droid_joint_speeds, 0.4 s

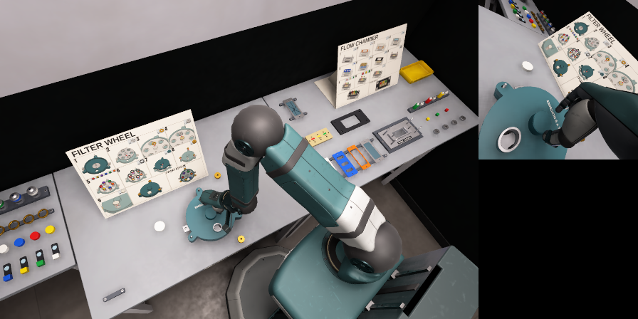R joints -15 59 130 -45 -3, 446 119 931, 0 -3 -100, 95 30 -1, 26, tips 15 18 124, 15 75 125, 7 44 74. Torso joints 870. Base. Camera 178 338 1943, 31 -37 -88, -65 -75 9

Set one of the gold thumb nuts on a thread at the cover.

[0.39, 0.04, -0.26, 0.20, 0.25, 0.81, 0.001, 0.009, -0.001, 0.002, -0.012, -0.001, 0.000, 0.000, 0.000, 0.000, 0.000, 0.000, 0.000]
